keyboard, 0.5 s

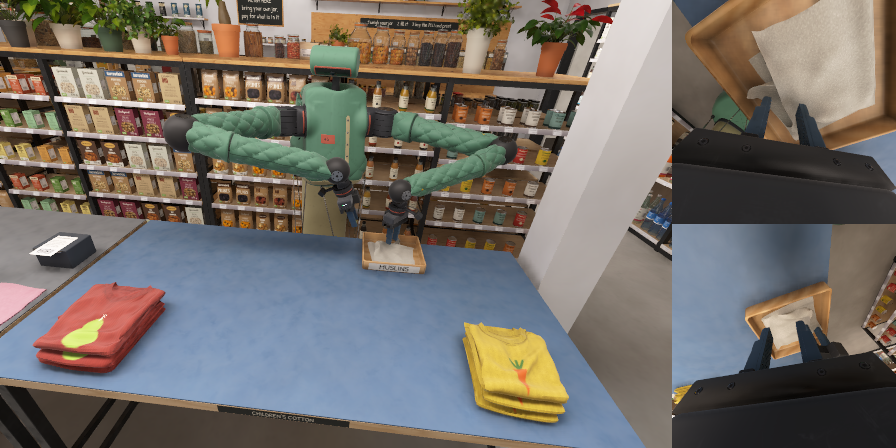R 94 550 1017, 36 93 10, 10 -14 99, 34. L 257 663 1079, -2 100 -1, -69 -2 -73, 36. Base. Camera 711, 2 49 87, 100 -5 0

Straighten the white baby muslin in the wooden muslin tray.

L> f25 s1 k1 x3
